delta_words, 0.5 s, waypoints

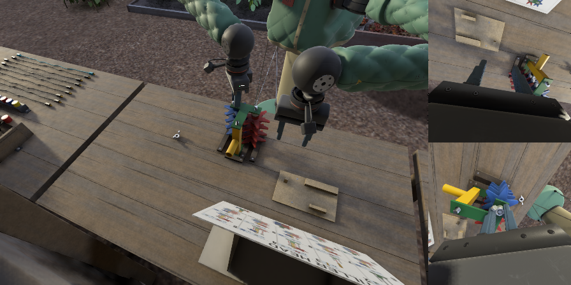R 46 516 580, 0 100 1, -19 -1 98, 19. L 183 476 377, 0 100 0, -92 0 39, 56. Camera 698, -5 79 61, 100 6 0

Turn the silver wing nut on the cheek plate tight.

R right 1 up 2 near 1 tipnear 1 open 28 L right 0
